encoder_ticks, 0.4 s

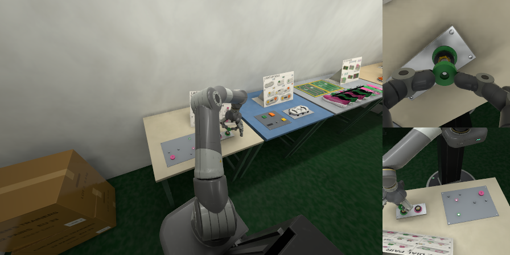R joints 24 54 -46 78 19 76 44, 465 -508 74, 0 1 -100, -77 -63 0, 23, tips 0 -26 158, 30 95 176, 0 20 160, -30 95 176. Torso joints 724. Camera 10 114 777, 62 -37 -70, -52 -86 0
2319,2665,1521,2941,2263,2918,2545,23,0,-26,158,30,95,176,0,20,160,-30,95,176,724

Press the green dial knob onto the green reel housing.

2317,2669,1523,2946,2272,2904,2548,8,0,-18,154,30,96,176,0,9,154,-30,95,176,724
